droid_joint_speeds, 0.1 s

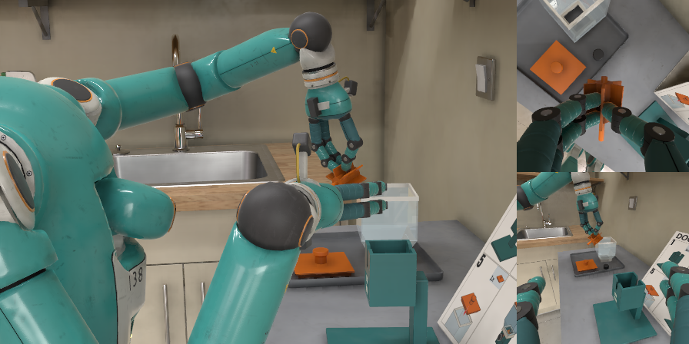R joints 29 14 7 135 74 -82 67, 388 -46 279, 35 92 -17, 94 -34 7, 126, tips 0 -75 146, 12 74 147, -12 74 147. L joints 71 73 -39 104 -97 102 -7, 487 322 241, 24 5 -97, 62 -78 12, 0, tips 0 6 145, 12 -8 146, -12 -8 146. Torso joints 486. Base. Camera 232 -974 529, 8 97 -22, 100 -9 -2

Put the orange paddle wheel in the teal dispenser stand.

[-0.02, 0.00, 0.00, 0.00, 0.00, 0.00, -0.01, 0.00, 0.000, 0.000, 0.000, 0.000, 0.000, 0.000, 0.000, 0.000, 0.000, 0.73, -0.36, -0.77, -0.24, 0.30, -0.06, -0.27, 1.00, 0.000, 0.000, 0.000, 0.000, 0.000, 0.000, 0.000, 0.000, 0.000, 0.003, 0.000, 0.000, 0.00]
